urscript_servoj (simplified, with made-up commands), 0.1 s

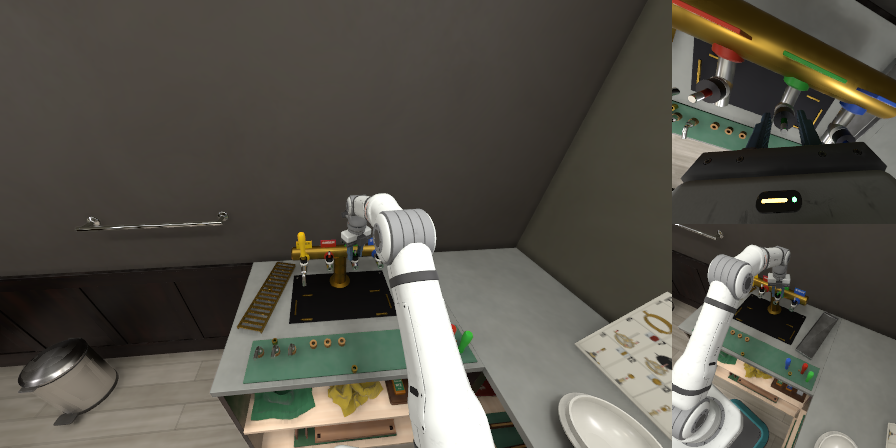R joints -15 48 66 0 66 -25, 711 179 226, 0 1 -100, 65 -76 0, 36. Torso joints 552. Base. Camera 13 162 806, 84 11 -53, 13 -99 0
servoj([-0.2659, 0.8297, 1.1584, 0.0064, 1.1520, -0.4379])
rq_move(171)
set_torso([0.552])
set_base([0.000, 0.000, 0.0000])

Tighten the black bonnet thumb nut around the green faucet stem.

servoj([-0.2692, 0.8317, 1.1552, -0.0033, 1.1553, -0.9193])
